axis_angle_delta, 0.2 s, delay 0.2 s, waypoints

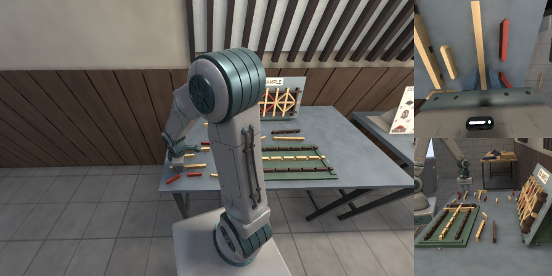R 393 142 18, 0 0 -100, -98 20 0, 24. Base. Camera 0 128 622, 66 -19 -73, -28 -96 0

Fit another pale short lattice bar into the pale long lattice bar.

position: 0.0 0.0 0.0; rotation: -0.93 0.01 0.36 0.4
base: 0.0 0.0 0.0
